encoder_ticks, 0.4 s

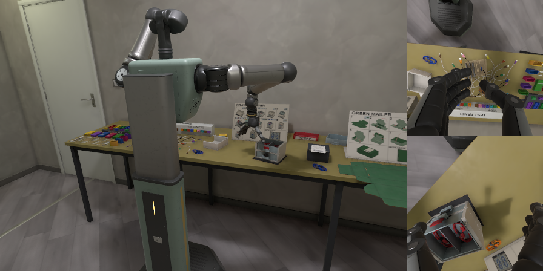R joints 94 56 -115 108 -67 -8 87, 485 -319 127, 6 -2 -100, 59 80 2, 126, tips 0 -95 131, 23 97 132, 0 94 133, -23 94 134. L joints 153 -16 146 133 31 28 80, 399 332 334, 0 1 -100, -1 100 1, 15, tips 0 17 144, 23 -15 146, 0 -16 146, -23 -15 146. Torso joints 827. Base. Camera -975 -590 659, 88 36 -32, 37 -93 -4
3118,2683,737,3279,1284,1957,3043,126,0,-95,131,23,97,132,0,94,133,-23,94,134,3792,1863,3710,3559,2399,2362,2959,15,0,17,144,23,-15,146,0,-16,146,-23,-15,146,827,0,0,2048

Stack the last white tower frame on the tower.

3075,2520,781,3184,1266,1985,3317,126,0,-96,130,23,95,133,0,94,133,-23,95,132,3793,1863,3710,3560,2399,2361,2959,16,0,18,144,23,-15,146,0,-16,146,-23,-16,146,828,0,0,2048
